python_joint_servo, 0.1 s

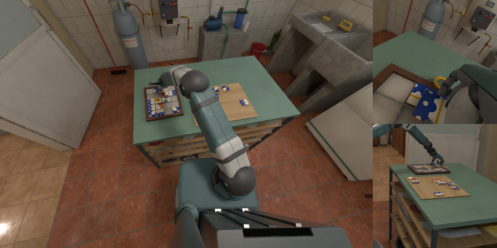R joints -27 57 72 10 28, 703 366 38, -3 31 -95, 100 9 0, 29, tips 16 17 108, 16 77 108, 6 45 63. Torso joints 608. Base. Camera 7 172 723, 50 -1 -87, -2 -100 0
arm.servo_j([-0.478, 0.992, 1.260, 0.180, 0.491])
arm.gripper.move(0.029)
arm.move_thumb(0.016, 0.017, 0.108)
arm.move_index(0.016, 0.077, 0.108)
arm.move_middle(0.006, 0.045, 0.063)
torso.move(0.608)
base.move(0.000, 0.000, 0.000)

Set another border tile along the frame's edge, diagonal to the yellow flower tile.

arm.servo_j([-0.545, 0.997, 1.260, 0.176, 0.492])
arm.gripper.move(0.014)
arm.move_thumb(0.016, 0.034, 0.103)
arm.move_index(0.019, 0.059, 0.101)
arm.move_middle(0.006, 0.045, 0.064)
